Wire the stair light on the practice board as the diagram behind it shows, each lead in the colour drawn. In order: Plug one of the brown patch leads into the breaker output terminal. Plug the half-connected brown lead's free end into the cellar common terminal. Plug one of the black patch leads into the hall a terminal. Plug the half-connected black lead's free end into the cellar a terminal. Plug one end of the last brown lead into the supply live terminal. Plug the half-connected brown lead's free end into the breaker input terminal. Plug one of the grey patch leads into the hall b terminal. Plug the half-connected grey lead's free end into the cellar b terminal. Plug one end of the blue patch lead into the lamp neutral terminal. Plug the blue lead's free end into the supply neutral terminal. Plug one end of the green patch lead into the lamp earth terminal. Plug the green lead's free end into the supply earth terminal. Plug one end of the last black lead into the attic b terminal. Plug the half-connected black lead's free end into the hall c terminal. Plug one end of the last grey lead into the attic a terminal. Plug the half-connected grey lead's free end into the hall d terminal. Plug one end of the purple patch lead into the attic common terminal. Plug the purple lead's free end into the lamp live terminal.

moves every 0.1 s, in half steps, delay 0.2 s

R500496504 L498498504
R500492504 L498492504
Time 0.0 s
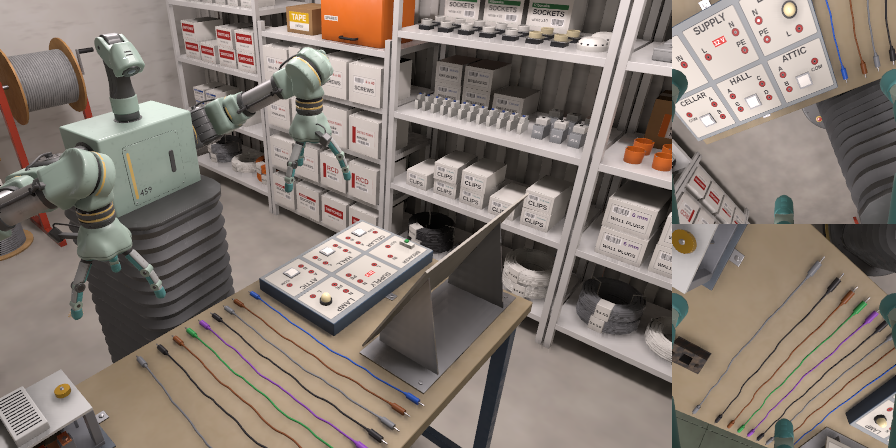C530 R397648440500600500560500580142t500418647i571541647m429541647e332613427 L486626519500600500440500420142t500582647i571459647m429459647e483583588

R500478504e506482500 L498480504e500484494
R498460504e504464500 L498462502e500466494
R498442502e504448500 L498444502e500450494
R498434504e506442500 L498434504e498442494
R498438502e506442500 L500436504e498444494
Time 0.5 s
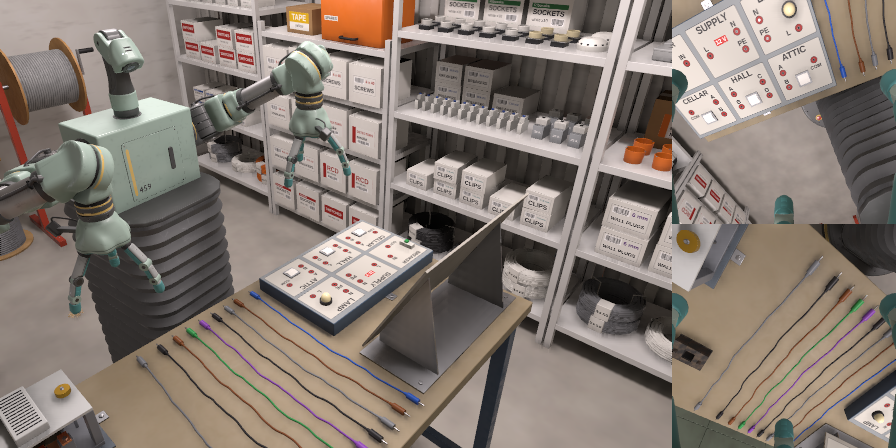C530 R397644440500600500560500580142t500418647i571541647m429541647e332610427 L486622519500600500440500420142t500582647i571459647m429459647e483580588

R500442504e506444500 L500442504e498446494
R500450502e504452500 L500452504e502454496
R500462504e504460498 L500464504e506462498
L500480504
R500492504
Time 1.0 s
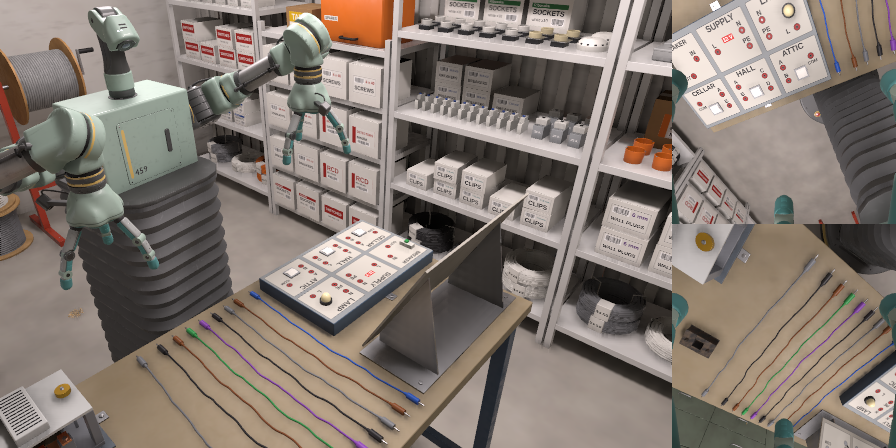C530 R397631440500600500560500580142t500418647i571541647m429541647e333597427 L486609519500600500440500420142t500582647i571459647m429459647e483567588

hold
hold
hold
hold
R498496504 B501500501
B508499508
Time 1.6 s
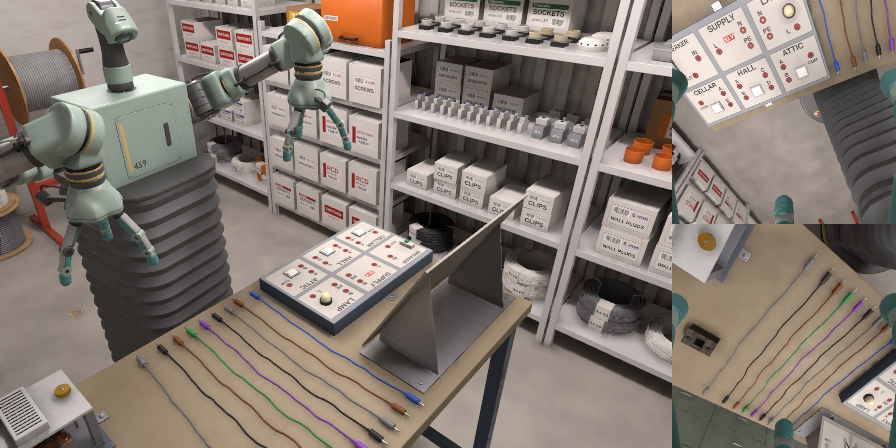C530 R397630440500600500560500580142t500418647i571541647m429541647e332595427 L487608519500600500440500420142t500582647i571459647m429459647e483564588

B519498520
B531496532
B537496538
B536496537
B529497530
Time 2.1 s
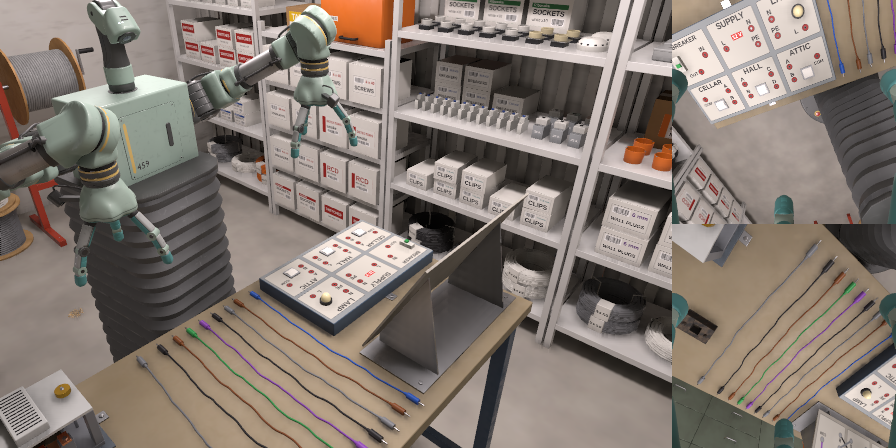C530 R407629438501600500556500583142t500418647i571541647m429541647e345595420 L492607522501600500445500417142t500582647i571459647m429459647e487564589

B517498518
hold
hold
hold
hold
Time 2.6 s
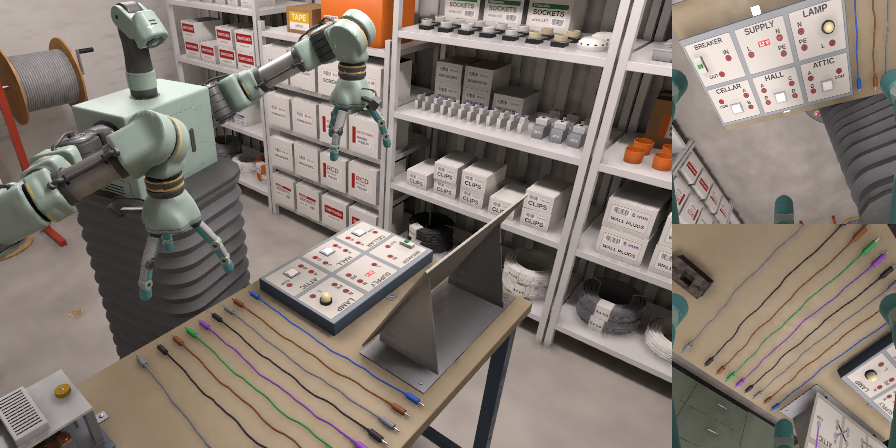C530 R431630433499600500548500588142t500418647i571541647m429541647e367594411 L509608523499600501452500412142t500582647i571459647m429459647e494564593

hold
hold
hold
hold
hold
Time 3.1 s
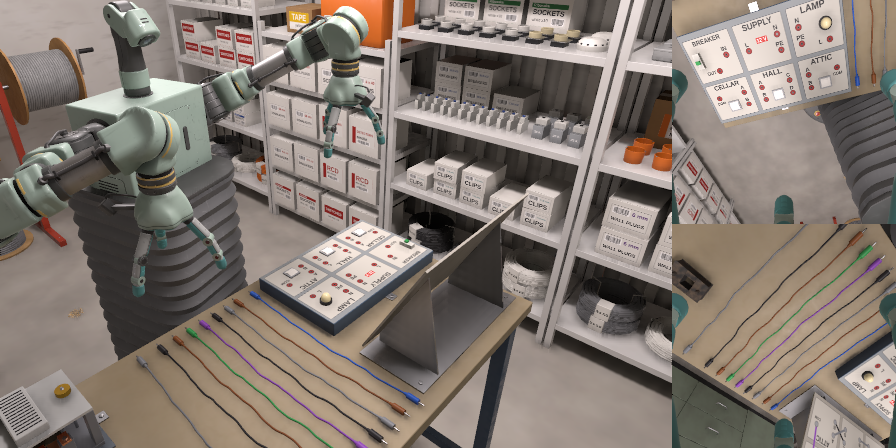C530 R429630433500600500548500588142t500418647i571541647m429541647e367595411 L507608524500600501452500412142t500582647i571459647m429459647e494564591

hold
hold
hold
hold
hold
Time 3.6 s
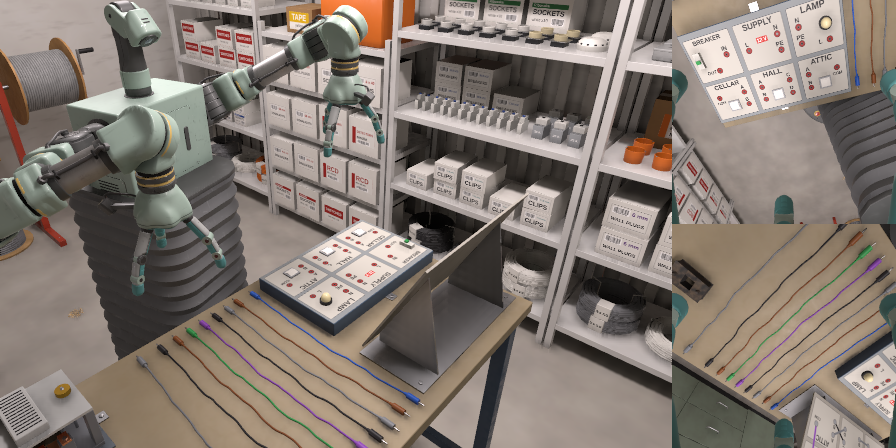C530 R428629434500600500548500588142t500418647i571541647m429541647e366595411 L506607524500600500452500412142t500582647i571459647m429459647e494564592

hold
hold
hold
hold
L498498504
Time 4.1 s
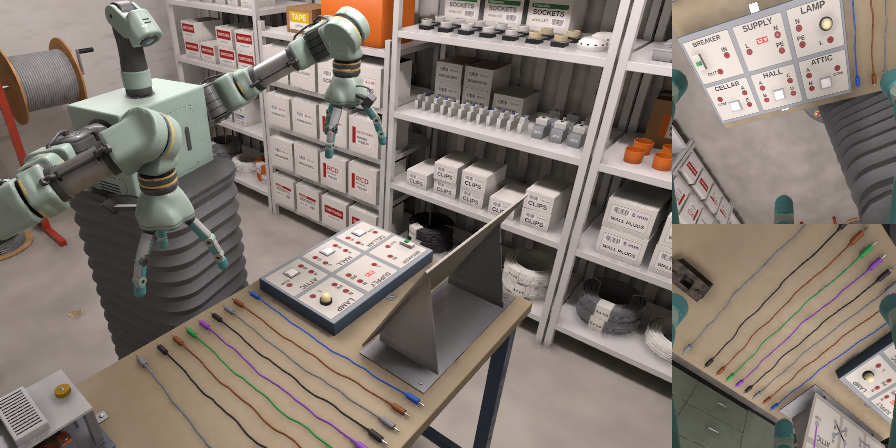C530 R429629434500600500548500588142t500418647i571541647m429541647e367595411 L507608524500600500452500412142t500582647i571459647m429459647e494564592

hold
hold
hold
hold
hold
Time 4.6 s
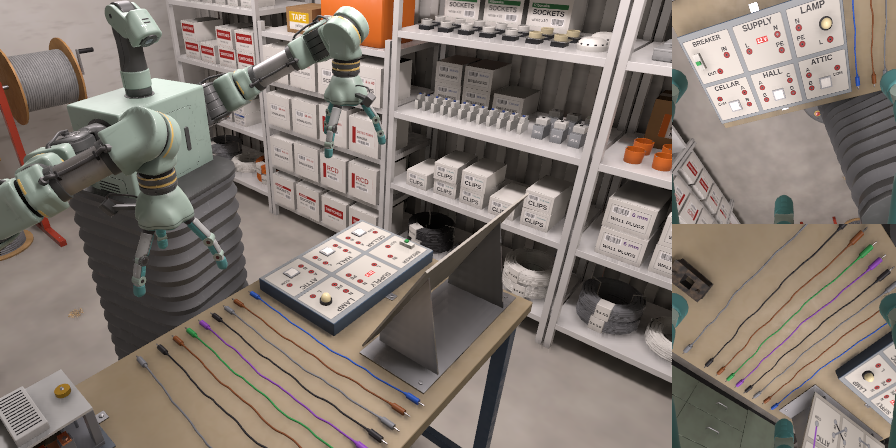C530 R429629434500600500548500588142t500418647i571541647m429541647e367595411 L507607524500600500452500412142t500582647i571459647m429459647e494564592

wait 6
R503506512500488500500t500508500i493496500m507496500 L498502504498490500500t500492500i493504500m507504500
R511518523500472500500t500512500i490494500m510494500 L500506506498478502500t500488500i489506500m511506500
R524538541500448500500t500511500i490495500m510495500 L500514510496460504500t500489500i490506500m510506500
R537552554500428500500t500508499i491495499m509495499 L503520512494446508500t500492500i491505500m509505500
R543564564500414500500t500506500i491495500m509495500 L503524514494434510500t500494500i490506500m510506500
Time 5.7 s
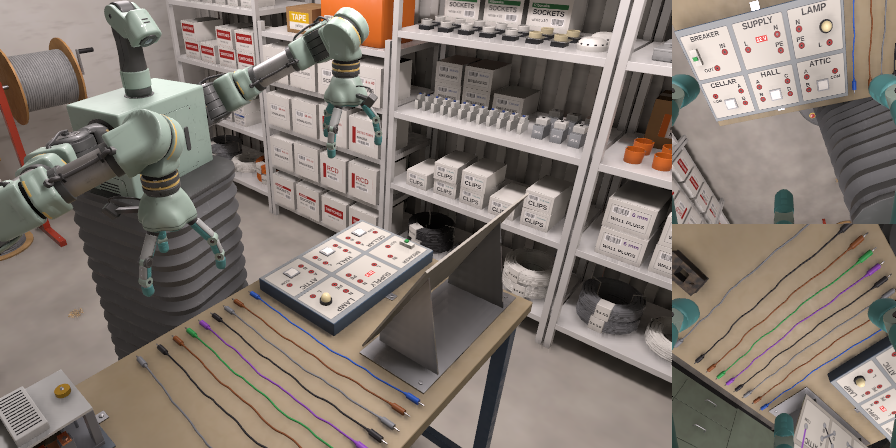C530 R430632436500600500539500592128t500428647i562536647m438536647e368595411 L506608524499600500460499409128t500572647i562464647m438464647e494565592

R545568568500408498500t500505500i491494500m509494500 L503526514494428510500t500495500i490506500m510506500
R543570570500408498500t500506500i490494500m510494500 L501526514494428510500t500494500i491505500m509505500
R543570570500408498500t500507500i490494500m510494500 L501526512495428512500t500493500i490506500m510506500
R543568570500406500500t500508500i490494500m510494500 L499526512497428514500t500492500i490506500m510506500
R543570568500406500500t500508500i490494498m510494498 L501526512499426514500t500492500i490506500m510506500
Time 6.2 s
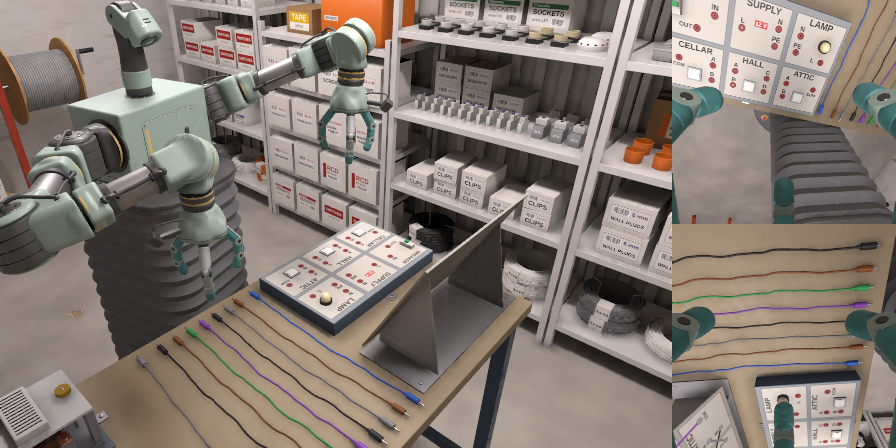C530 R440647450500600500472500596100t500438647i548528647m452528647e380601412 L507614526493600493511494401100t500562647i548472647m452472647e498572597

R543568568500406500500t500508500i490494494m510494494 L501526512501428514500t500491500i490506500m510506500
R543570568500408498500t500508500i490494490m510494490 L501526512501428516500t500491500i490506500m511506500
R543570566502408498500t500508500i489494488m511494488 L501526512501428518500t500492500i491505500m509505500
R541572564502408498500t500512494i490495492m510495492 L501526512501428518500t500489500i495503500m505503500
R537576556500406500500t500512491i495497496m505497496 L499526512503428520500t500488500i497502500m503502500e511550513
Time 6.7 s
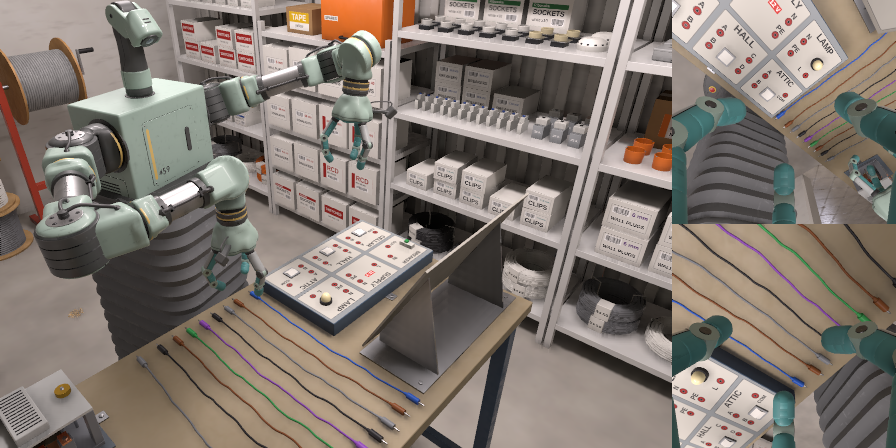C530 R450663465500600500415500552066t500451647i532518639m468518639e397607417 L507621528487598487563498423067t500548647i533481647m467481647e501581602

R533584550500406498500t500511489 L499526512503428520500t500495499i498501499m502501499
R526590539500406498500t500512491i497498499m503498499 L500526510503428522500t500489497i484509494m516509494
R520596531500408498500t500509495 L500526510505430522500t500496500i499500500m501500500
R515596527500408498500t500504501i495497498m505497498 L498526510507430524500t500490498i490506497m510506497
R513592525500414500500t500507498i484491490m516491490 L498526510507432524500t500501501i507496502m493496502
